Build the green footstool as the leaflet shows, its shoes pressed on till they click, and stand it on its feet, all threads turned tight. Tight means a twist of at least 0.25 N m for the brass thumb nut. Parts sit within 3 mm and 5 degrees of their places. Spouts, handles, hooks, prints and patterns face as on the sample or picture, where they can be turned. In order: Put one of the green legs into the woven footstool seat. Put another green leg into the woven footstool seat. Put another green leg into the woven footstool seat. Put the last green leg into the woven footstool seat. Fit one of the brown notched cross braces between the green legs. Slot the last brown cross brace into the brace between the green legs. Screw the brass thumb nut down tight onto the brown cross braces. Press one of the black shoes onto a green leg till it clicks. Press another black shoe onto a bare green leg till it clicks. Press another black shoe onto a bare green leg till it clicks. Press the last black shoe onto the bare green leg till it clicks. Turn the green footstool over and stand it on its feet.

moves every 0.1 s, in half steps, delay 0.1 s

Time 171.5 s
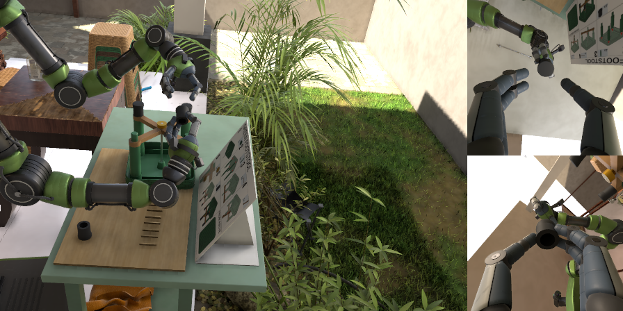C534 R477659524488470595427568512024t500481644i512522646m488521646e384682469 L474652547512532406595525520050t500534645i512467646m488466646e378676584

hold
hold
hold
R498498496
hold
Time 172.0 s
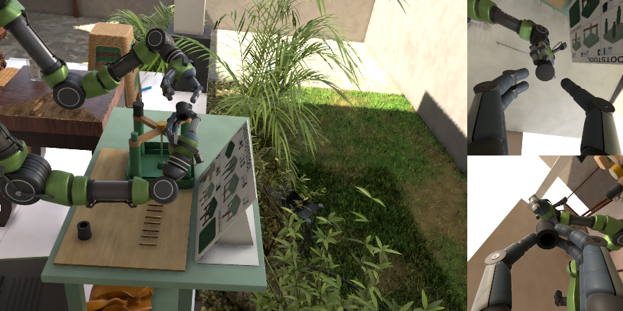C534 R477658526488469594427567513024t500481644i512522646m488521646e384682470 L474653545512531406595525520050t500534645i512467646m488466646e378676583

L499500494
Rt500527488i500474489 L502504487502502501500
L503508473504504501500
L506512461506504502500
L505514456506504502500
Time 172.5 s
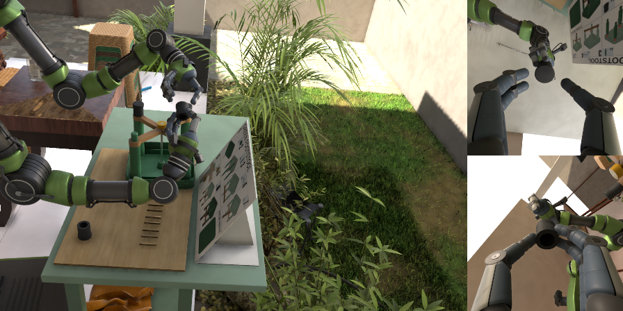C534 R477658526488469594427567513024t500480644i512522646m488521646e384682469 L475654543511532406595525519050t500534645i512467646m488466646e378676582

L504514454
L503510463t500496500i500505500m500505500
L500508474
Lt500496500i500505500m500505500
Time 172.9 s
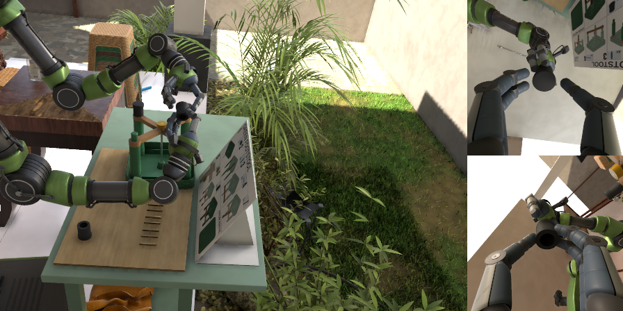C534 R477658526488469594427567513024t500480644i512522646m488521646e384682469 L476656537509534406595526518046t500532645i512469647m488469646e379676580

L498502492t500496500i500505500m500505500
Lt500496500i500505500m500505500
Lt500496500i500505500m500505500
Lt500496500i500505500m500499500
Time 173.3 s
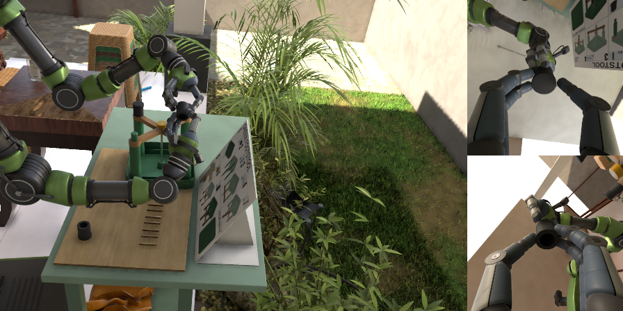C534 R477658526488469594427567513024t500480644i512522646m488521646e384682469 L476656536509534406595525518036t500527645i512475647m488474646e379676579

Lt500496500i500505500m500499500
Lt500495499i500504499m500505499
Lt500484494i500513495m500514496
Lt500479491i500518493m500519494
Rt500514495i500487496m500486496 Lt500480492i500517494m500517495
Rt500500499i500499500m500499500 Lt500480493i500518494m500518495
R498500496t500499500i500501500m500501500
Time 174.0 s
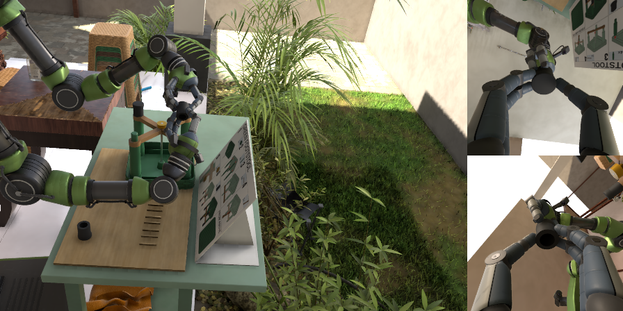C534 R477658526488469594427567513025t500480645i512522646m488521646e384682470 L476656536509534406595525518030t500523644i512477646m488475646e379676579

Rt500498500i500503500m500503500
Rt500497500i500503500m500503500
Rt500492501i500508500m500508500 Lt500479492i500518494
Rt500490501i500508500m500509500 Lt500478491i500519493m500519494
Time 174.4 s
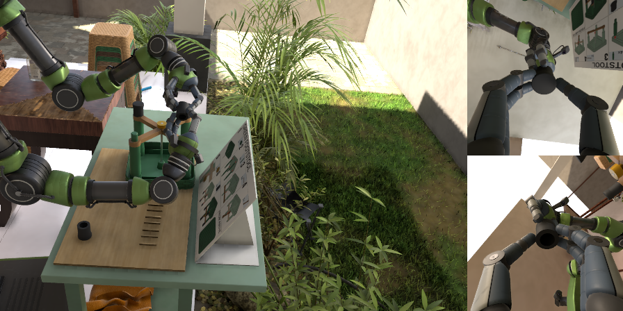C534 R477658526488469594427567513030t500477645i512525646m488524647e384682469 L476656536509534406595525518030t500524644i512478646m488476646e379676579

Ri500505500m500506500 Lt500477491
Li500520493m500520494
Lt500476490m500520493
Li500521493m500521493
R499500494 Lt500475490
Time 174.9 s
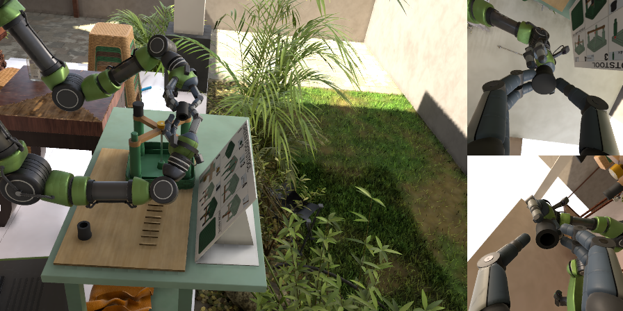C534 R477658526488469594427567513048t500467646i512532647m488532647e384682469 L476656536509534406595525518029t500523644i512478646m488476646e379676579

R500504486 Lt500475489i500521492
R500508474498500499500 Lt500474489i500522492m500522492
R493520457491502499500 L500504500507500500500
R478536442478504500500 L501510506519502500500t500473488i500523491m500523492
R456556435460506500500 L504518512538502501500
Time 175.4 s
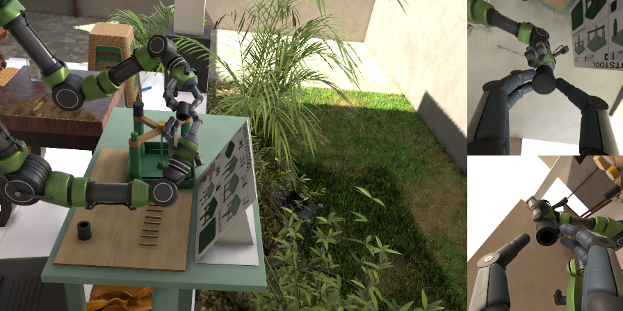C534 R477659524488469594427567513048t500467646i512532647m488532647e384682469 L476656536509534406595525518029t500523644i512478646m488476646e379676579

R433576432441510499500 L507528519559502501500t500472487m500524491
R413588433425514498500 L508536524575502502500i500524490
R400594437415516499500 L510538528586502504500
R397596439411518501500 L509540530590502505500
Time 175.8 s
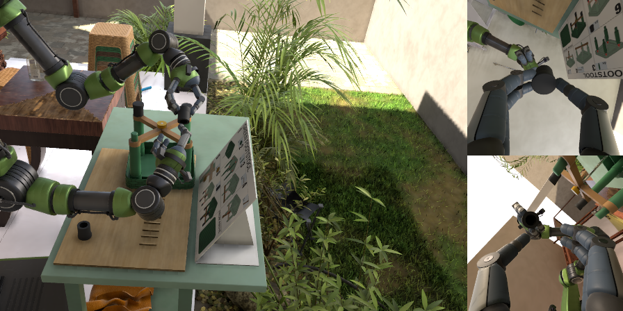C534 R469670514493495600428569498048t500467646i512532647m488532647e374686465 L477661539508557418595520523029t500523644i512478646m488476646e383673578

R397596442408520504500 L509540530592502506500
R398596444409520507500 L507538529593502508500
R399594446408520509500 L506538528592502510500
R399590443409520512500 L503538524584502510500
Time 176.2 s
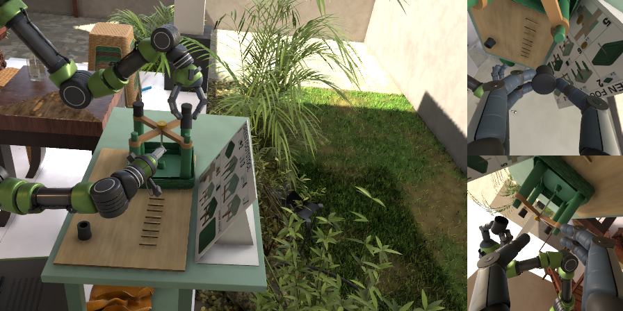C534 R456684506501536593426563476048t500467646i512532647m488532647e355689466 L479668544505585448595512529029t500523644i512478646m488476646e390668571

R398588440409520512500 L502538518572502507500
R393586437407518513500 L501536513554500505500
R391584433409516514500 L500528507534500503500
R388584431411514515500 L498520503519500500500
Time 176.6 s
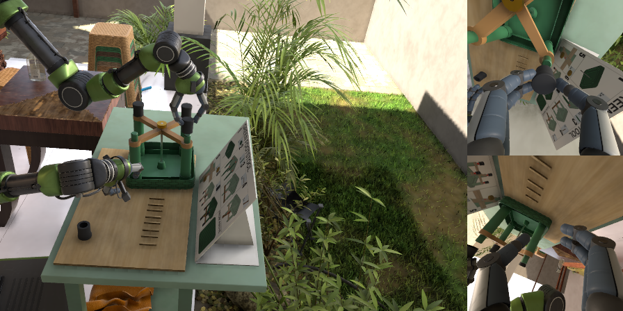C534 R438701496507579560418539457048t500467646i512532647m488532647e338688470 L480675549500600492595502531029t500523644i512478646m488476646e391666563

R387580428414514515500
R398570433423510511500
R419554442440508508500
R447536458458504506500
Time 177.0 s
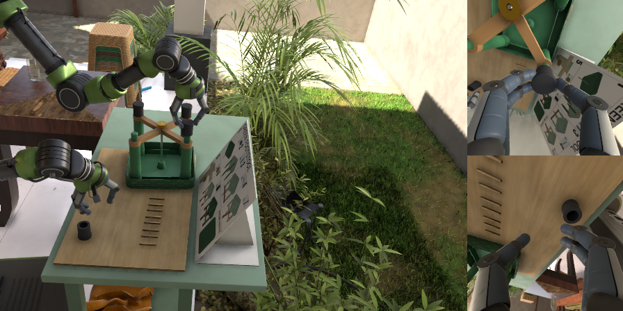C534 R421714485502598519413511452048t500467646i512532647m488532647e321684468 L480677550500600500595500531029t500523644i512478646m488476646e391666561

R470522476 L499500497
R486510488
hold
hold
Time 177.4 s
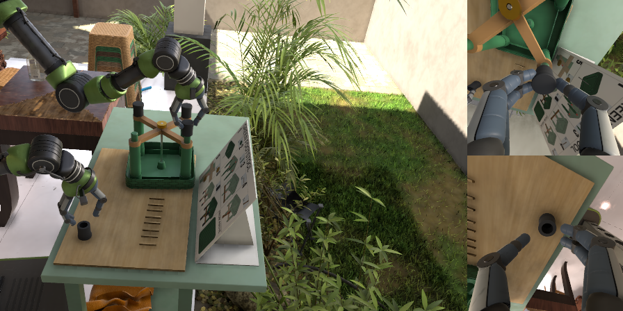C534 R415719480500600501412500453048t500467646i512532647m488532647e314681465 L480677550500600500595500531029t500523644i512478646m488476646e391666561

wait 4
R497502498
hold
hold
hold
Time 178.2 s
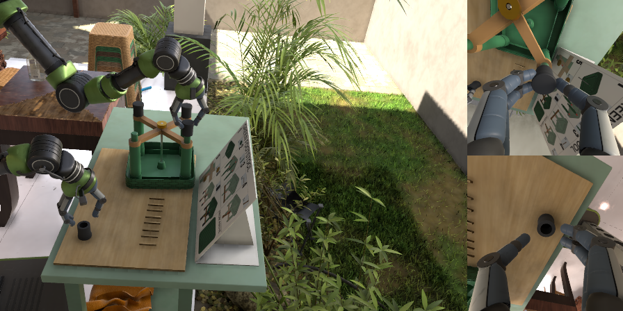C534 R414719480500600500412500453048t500467646i512532647m488532647e314681465 L480677550500600500595500531029t500523644i512478646m488476646e391666561

hold
R498508496 L498500499
R498516496 L497504501
R498530496 L497510501
R498540496 L497518501501500498500
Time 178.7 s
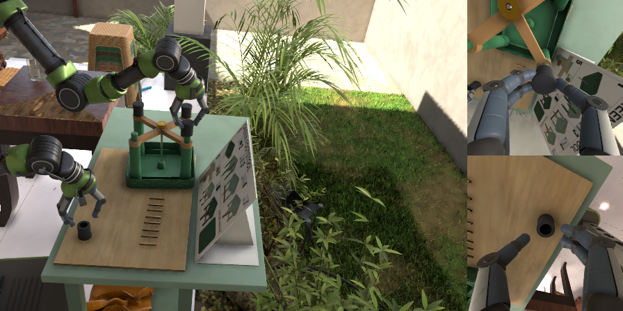C534 R414720480500600500412500453048t500467646i512532647m488532647e314681465 L480677550500600500595500531029t500523644i512478646m488476646e391666562

R498544496 L497528501
R498538496t500504500i500496500m500495500 L498534499
R499528497t500505500i500495500m500494500 L497538498
R499518497t500505500i500495500m500494500 L498536496
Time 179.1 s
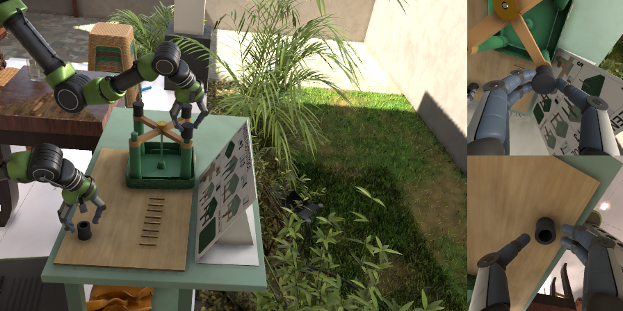C534 R414726479500600500412500453047t500468646i512531647m488531647e312681465 L480681551500600500595500531029t500523644i512478646m488476646e389668562

Rt500505500i500495500m500494500 L497534498
Rt500505500i500495500m500494500 L497530498
Rt500505500i500495500m500494500 L498526499
Rt500505500i500495500m500494500 L498526499
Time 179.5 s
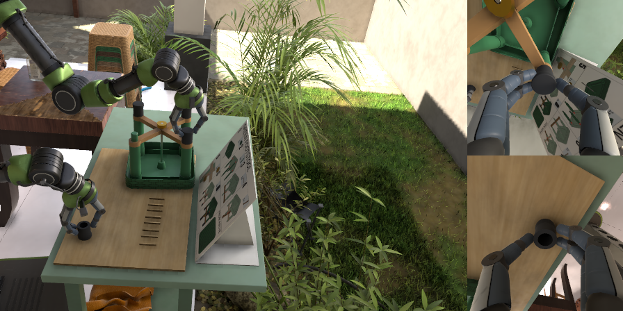C534 R414728479500600500412500453033t500474646i512525647m488523647e312680465 L480685550501600500595499531029t500523644i512478646m488476646e387669562

Rt500501500i500495500m500494500 L498526499i500523492
Rt500506498i500496499m500495498
Rt500518493i500488496m500487495
Rt500529486i500480492m500479491
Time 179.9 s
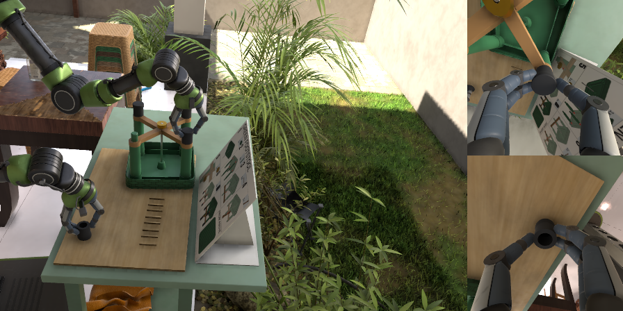C534 R414728479500600500412500453028t500476646i512522647m488520647e312681465 L480686550502600500595499531029t500523643i512478645m488476645e387669562

Rt500531484i500477490m500476489
Rt500530486i500476490m500475489
Rt500528487m500474489
hold
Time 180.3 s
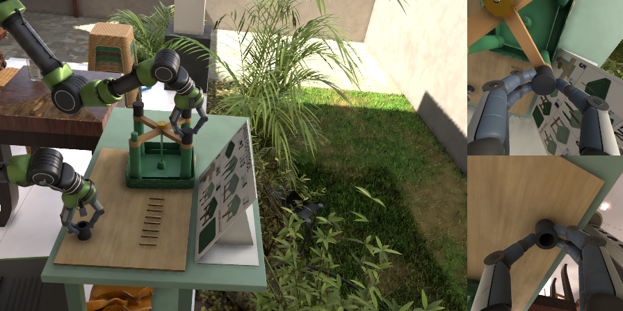C534 R414728479500600500412500453024t500480644i512521646m488520647e313681465 L480686550501600500595499531029t500523643i512478645m488476645e387669562

R503500499
hold
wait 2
R501492498 L497520498
R503478499503500499500 L497516498t500478492i500517495m500518495
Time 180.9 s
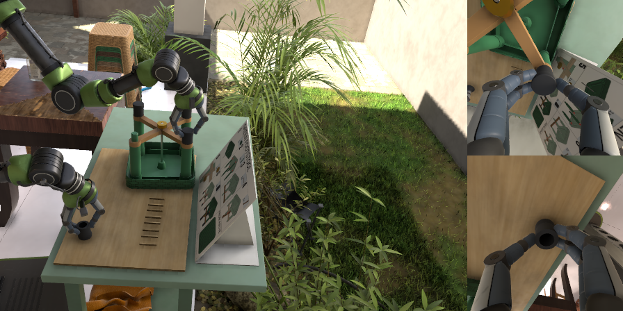C534 R414728480500600500412500453024t500480644i512521646m488520647e313681465 L480686550501600500595499531029t500523643i512478645m488476645e387669562

R513456509511500498500 L497510498t500492498i500506499m500506499
R523434523524500499500 L497504498t500501500i500499500m500499500
R542416542544502498500 L497500498t500502500i500499500m500498500
R555404558563502499500 L497496498t500503500i500498500m500498500
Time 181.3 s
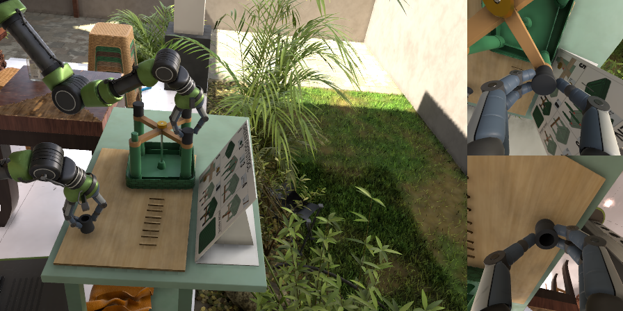C534 R416723481501600505412503453024t500480644i512521646m488520647e314682466 L480686550501600500595499531031t500524644i512477645m488475645e387669562

R564398563578502499500 L497486498t500503500i500497500m500497500
R565396565586500497500 L495472497t500508501i500491501m500493501
R562398558590498495500 L491456496491500499500m500494501
R559400553591498493500 L482446495482500498500
